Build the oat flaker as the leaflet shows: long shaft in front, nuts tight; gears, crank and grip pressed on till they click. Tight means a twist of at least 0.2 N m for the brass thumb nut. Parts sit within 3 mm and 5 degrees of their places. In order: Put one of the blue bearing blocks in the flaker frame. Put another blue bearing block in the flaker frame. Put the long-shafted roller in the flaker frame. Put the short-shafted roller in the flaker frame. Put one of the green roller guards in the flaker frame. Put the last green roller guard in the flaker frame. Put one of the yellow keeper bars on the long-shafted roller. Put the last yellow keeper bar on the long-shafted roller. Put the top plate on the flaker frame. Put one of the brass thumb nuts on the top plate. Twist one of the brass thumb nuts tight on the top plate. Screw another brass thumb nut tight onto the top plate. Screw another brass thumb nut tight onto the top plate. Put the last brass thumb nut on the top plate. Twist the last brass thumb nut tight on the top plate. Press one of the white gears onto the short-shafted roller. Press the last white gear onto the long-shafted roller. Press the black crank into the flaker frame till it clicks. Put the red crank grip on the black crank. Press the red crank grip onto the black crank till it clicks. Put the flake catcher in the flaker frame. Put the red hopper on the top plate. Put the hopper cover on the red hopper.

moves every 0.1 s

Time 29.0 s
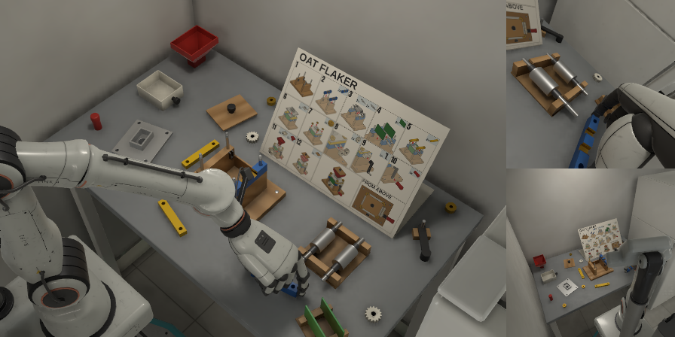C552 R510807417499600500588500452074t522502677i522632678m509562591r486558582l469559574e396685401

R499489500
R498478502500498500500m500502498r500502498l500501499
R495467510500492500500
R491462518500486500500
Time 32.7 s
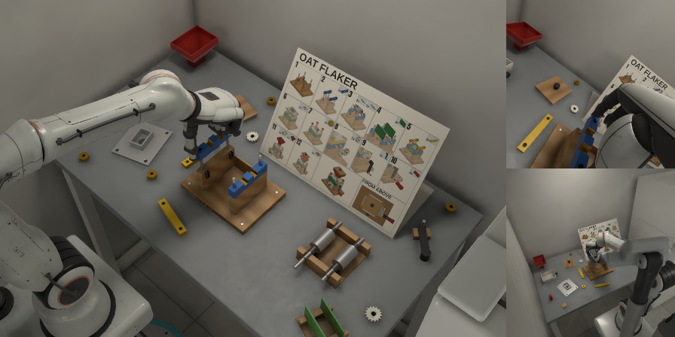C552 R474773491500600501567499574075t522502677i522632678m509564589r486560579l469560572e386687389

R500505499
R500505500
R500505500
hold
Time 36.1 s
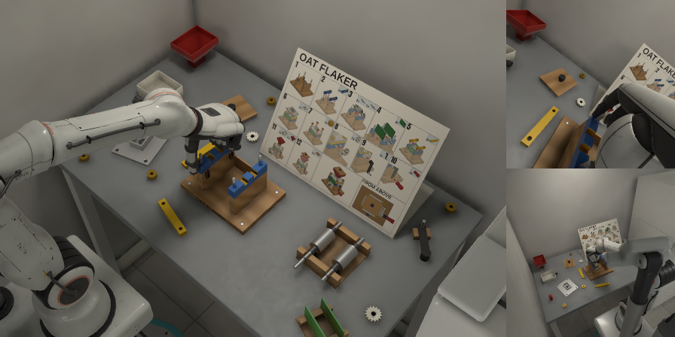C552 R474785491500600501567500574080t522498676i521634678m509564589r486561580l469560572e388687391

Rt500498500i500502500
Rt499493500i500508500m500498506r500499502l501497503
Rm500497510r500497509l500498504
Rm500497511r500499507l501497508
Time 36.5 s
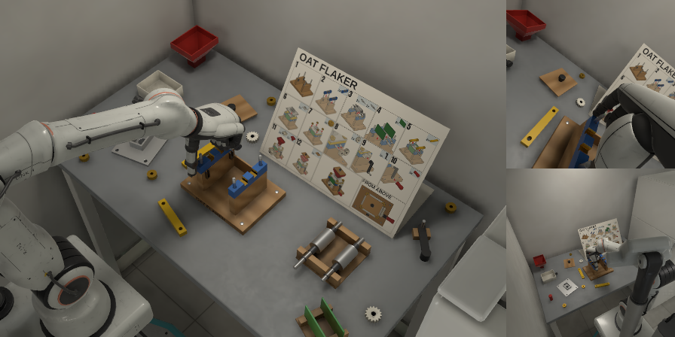C552 R474785491500600501567499574089t521491676i521642678m509562597r486558585l469557576e388687391

Ri501500500m500500509r500499504l500499505
Rm500501506r500500503
Rm500501504l501500502
Rr500500503l501500502
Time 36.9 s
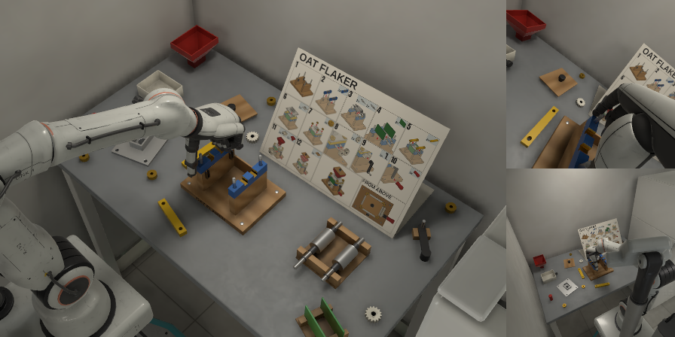C552 R474785491500600501567499574090t521491676i522642678m509562604r486558589l469556580e388687391

Rr500500503l501500502
Rr500500503l500500503
R500496500
R500490500r500499502l500499502
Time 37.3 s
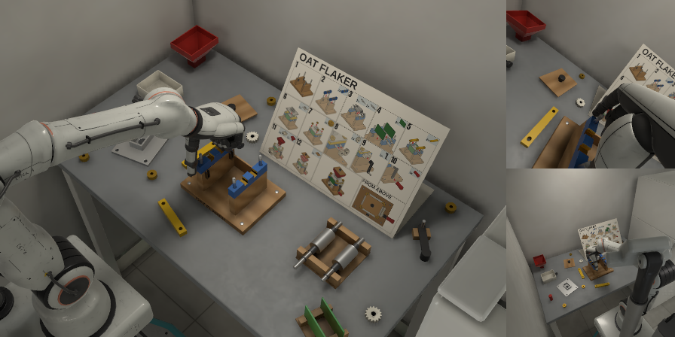C552 R474784491500600501567500574090t521491676i522642678m509562605r486558593l469556584e388687391

R500484499l501499501
R500481499
R500485499
hold
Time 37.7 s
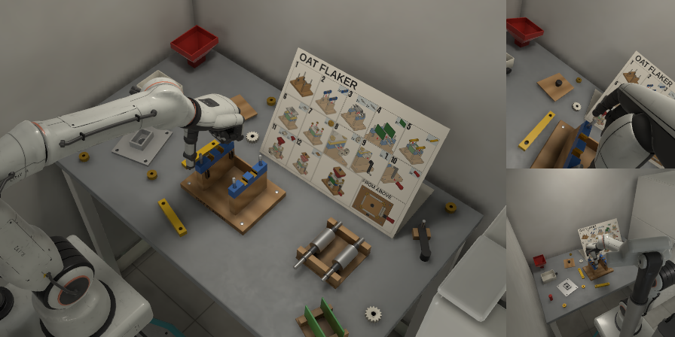C552 R474777491500600501567499574090t521491676i522642678m509562605r486557594l470555585e387687389

hold
R500500500
hold
Rm500500501
Rt500499500i503502500m499501516
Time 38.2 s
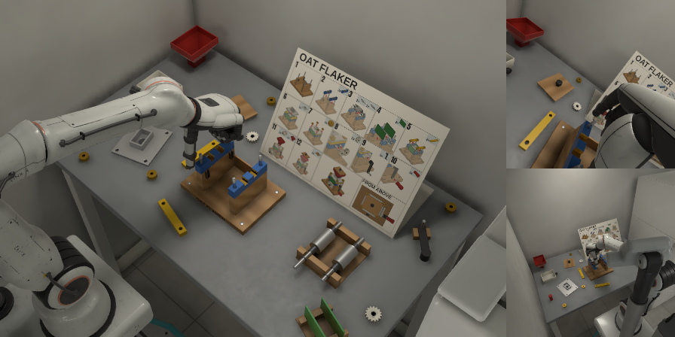C552 R474777491500600501567499574090t521491676i522642678m509562605r486557594l470555585e387687389

Rt500496500i508505500m498520549
Rt500494499i509506499m499552565
Rt500495499i508504499m501581550
Rm502557523
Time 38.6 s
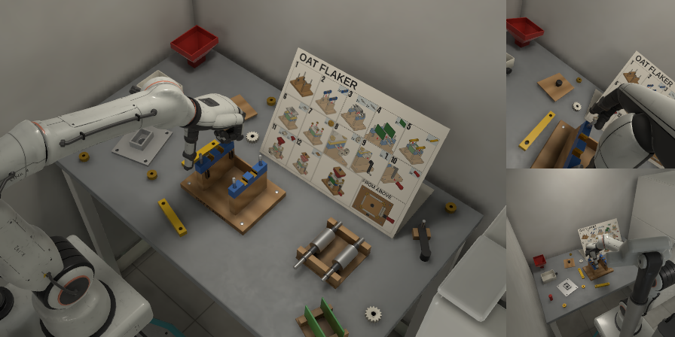C552 R474777491500600501567499574122t521485675i531644678m507613675r486557594l470555585e387687389

Rm502534502
Rm501514499
Rm500509499
R503497497500502500500t500505501i501498499m500491500
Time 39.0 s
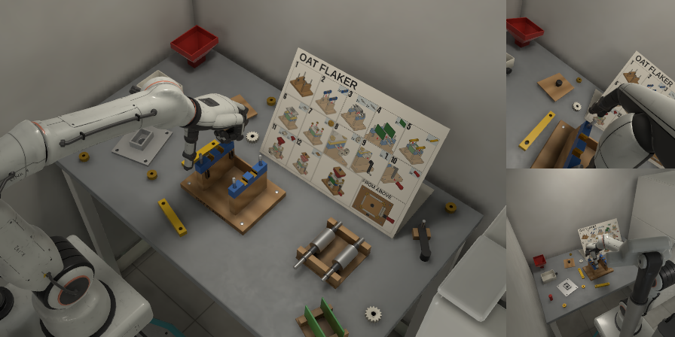C552 R474777491500600501567500574136t521485675i533643679m509649678r486557594l470555585e387687389

R508492493500506499500t500510501i501493499m500487500
R514487488500510498500t500513501i501491499m500488500
R519482483500514498500t500513500i500490499m500489500
R524480480500517497500t500512500i500488500m500488500
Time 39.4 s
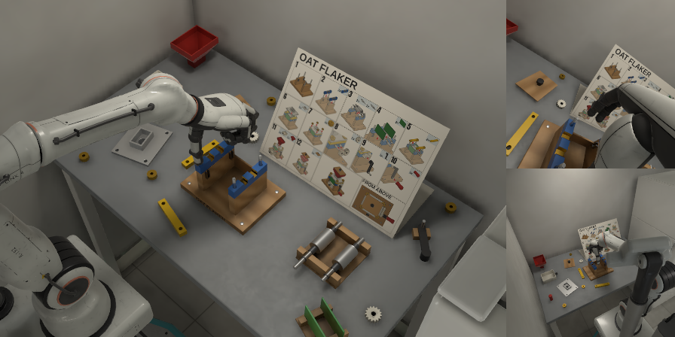C552 R479772486502600501577498564113t521499677i534633678m509633678r486557594l470555585e385688388

R526480478499518497500t500512500i500487500m500488500
R526481478499517497500t500512500i500487500m500488500
R526483478499518496500t500511500i500487500m500488500
R527487477499518496500t500510500i500487500m500488500
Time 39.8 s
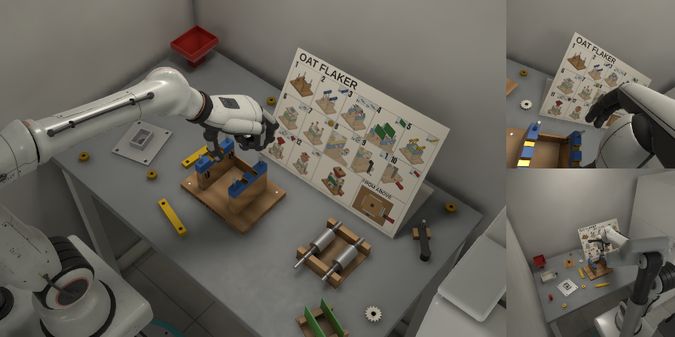C552 R492763476507600500592493538078t521515677i534614678m509615678r486557594l470555585e384688388

R528490477499518496500t500510500i500488500m500488500
R529494477499518497500t500510500i500488500m500488500
R530497476499518497500t500510500i500495500m500490500
R529499475498517496500t500510500i500496500m500495500
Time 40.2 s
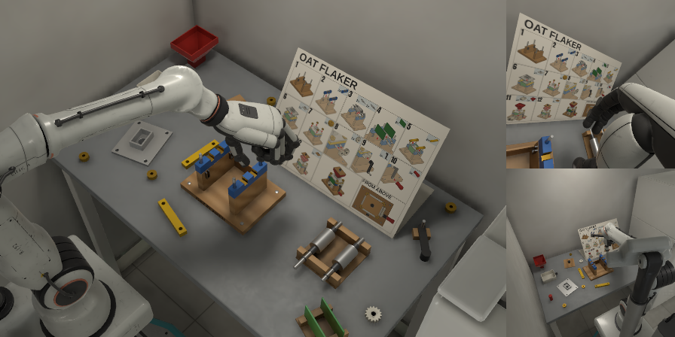C552 R504761467510600499598490516054t521526677i534601678m509602678r486557594l470555585e387687392

R529500475498518496500t500501500i500498500m500499500
R530503476499519496500t501510498i499491499m500494498r500500497l500501497
R528508477499518496500t500503500i500499500m500499500r499500500l500501500
R525515480499517497500t500508499i500498500m500497500r500500499l500500499
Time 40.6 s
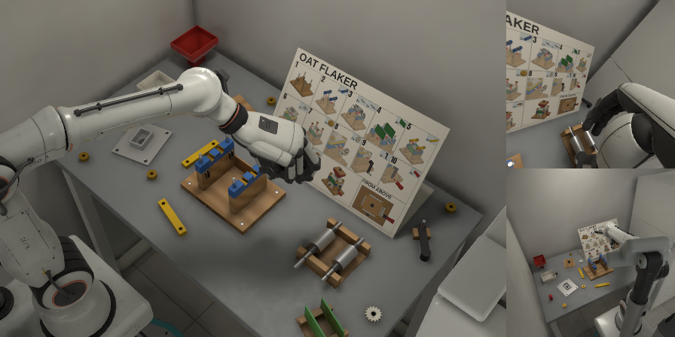C552 R517762457514599495598486489040t522535676i533596677m509597677r486557592l470556583e393686398

R523520482499518497500t501517497i500494499m500493499r500501497l500500497
R522526483499519496500t500498501i500502501m500501501r500500501l500500501
R520529484499518496500i500504501m500504501
R518531485498517497500t499489502
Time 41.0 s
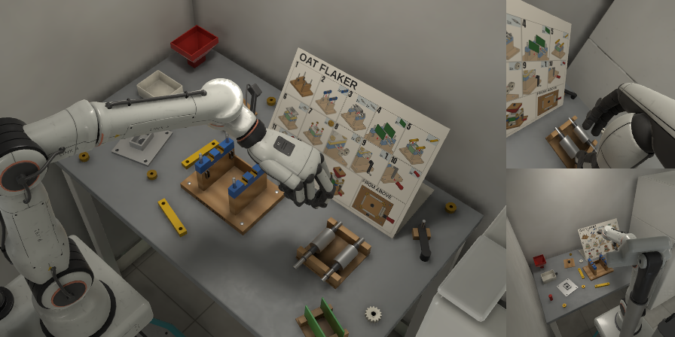C552 R527774449516598490590481460041t522536677i533598678m509598678r486557593l469556585e403685405

R519532485499518497500
R519530485499518496500
R518530484499517497500
R515528487499515497500
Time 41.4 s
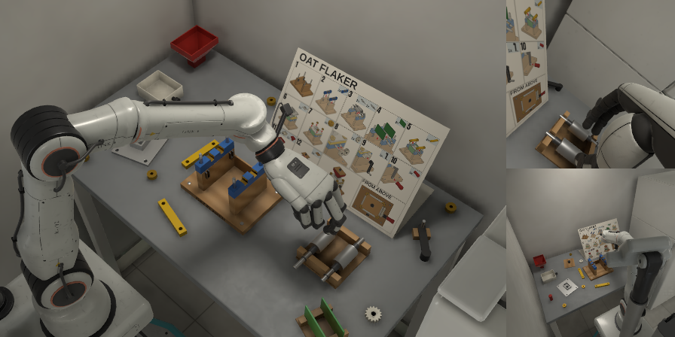C552 R535786443517598486578478441044t521534677i533599678m509599678r486557594l469556585e417688414

R510525491499510498500
R505518496499505499500
hold
R499501499
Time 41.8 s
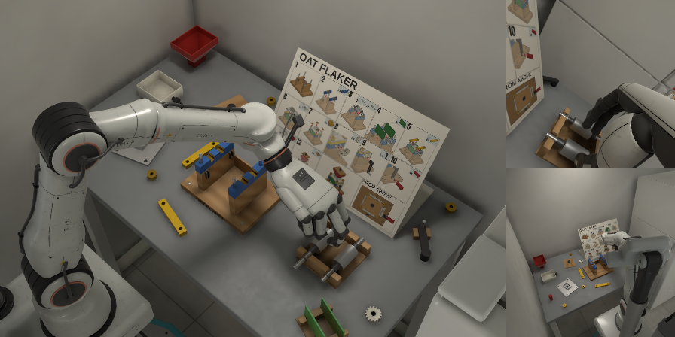C552 R538793441517597483571476434044t521534677i533599678m509599678r486557594l469556585e423690418

hold
hold
hold
R500507500
R500515501500500499500
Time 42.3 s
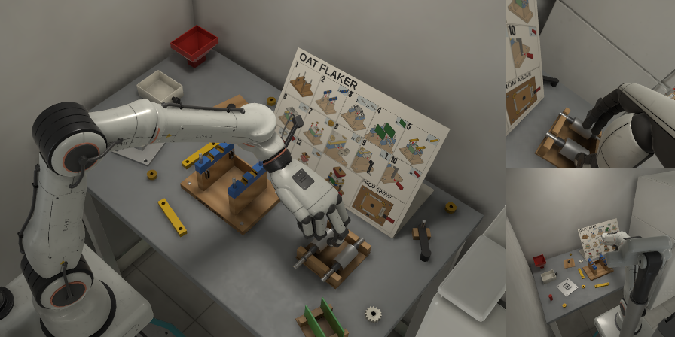C552 R538795441517597483571476434044t521534677i533599678m509599678r486557594l469556585e424690419

R500519500
R499516500
R499514500
R499513500
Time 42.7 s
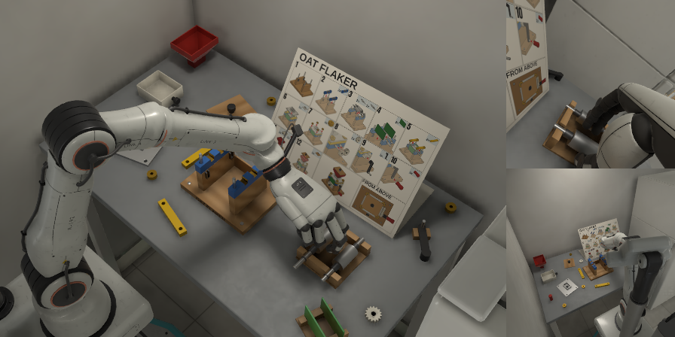C552 R538802441518597483571476434044t521534677i533599678m509599678r486557594l469556585e427692421

R499507499
hold
hold
Rt500504500i500496500m500497500
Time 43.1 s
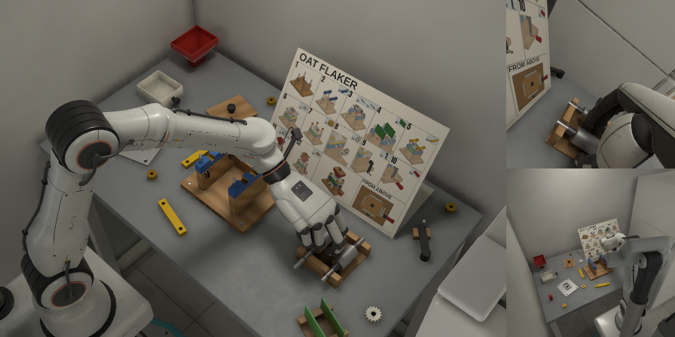C552 R538804441518597483571475434044t521534677i533599678m509599678r486557594l469556585e428692421

Rt500506500i500494500m500495500
Ri500494500m500495500
Rt500505500i500494500m500495500
Rt500504500i500494500m500495500
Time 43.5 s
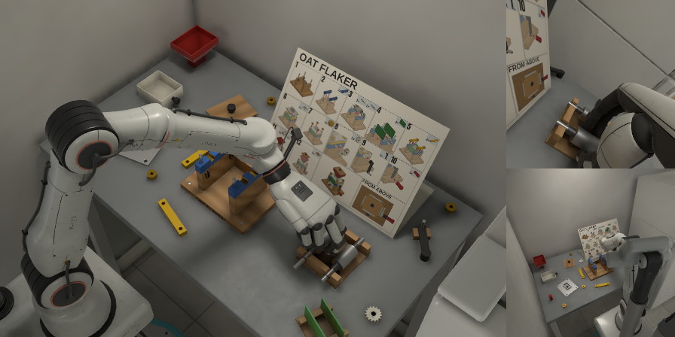C552 R538804441518597483571476434032t522540677i533592679m509593678r486557594l469556585e428692421

Rt500504500i500493500m500495500
Rt500499500i500499499m500498500
Rt501511497i499493498m500496498r500500498l501500498
Rt502523493i498488496m500491496r500500496l501500496
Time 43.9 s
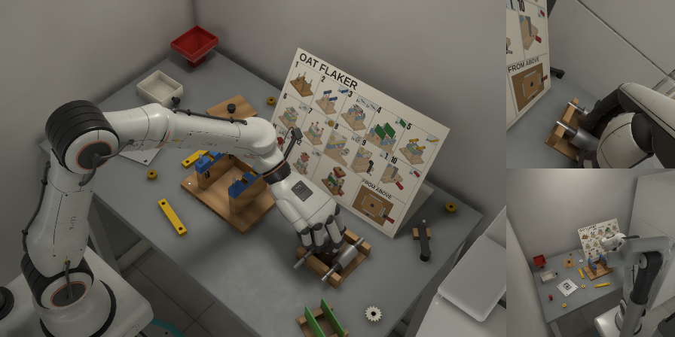C552 R538804441518597483571476434028t522541677i534590678m509590678r486557593l470556584e428692421

Rt503531490i498484495m499487494r500500496
Rr500500496l501501496
Ri498483494m499486494r500500496l501501496
Rr500501496
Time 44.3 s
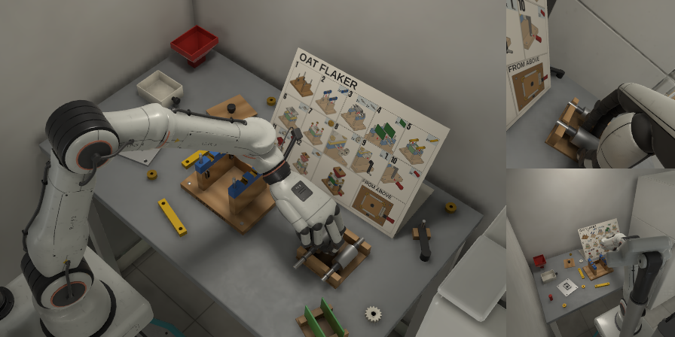C552 R538804441518597483571476434026t522542676i534589678m509590677r486557587l470557578e428692421

Rr500501496l500501497
Ri497484495r500501496l500501497
hold
Rr499501496l500501497
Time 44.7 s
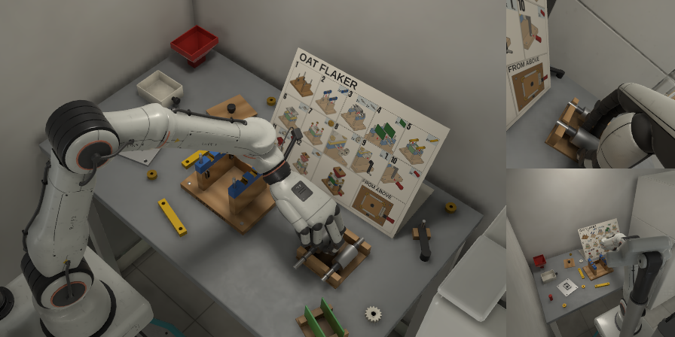C552 R538804441518597483571476434026t522542676i533589678m509590677r486558583l470558575e428692421

hold
hold
Rr500502499l500501499
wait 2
R499488500
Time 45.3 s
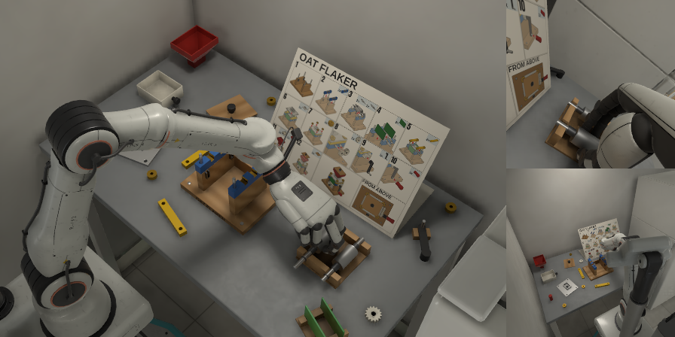C552 R538804441518597483571476434026t522542676i533589678m509590677r486560580l469560573e428692421

R497476500500498500500
R493467503500492501500
R488463506500487502500
R486462508500484502500
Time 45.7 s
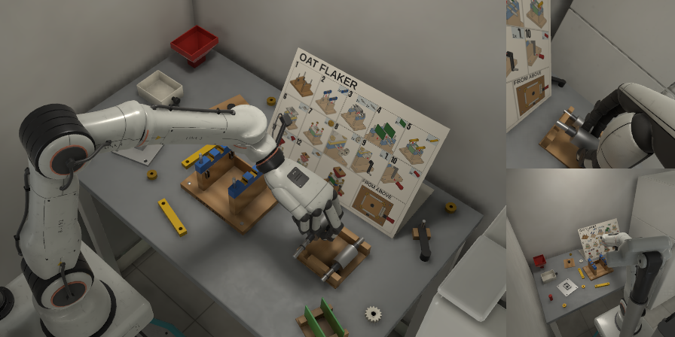C552 R534791443518597485580477445026t522542676i533589678m509589677r486560580l469560573e419689416

R484461509500482503500
R484463509501481503500
R485463509501481503500
R485462509500481503500
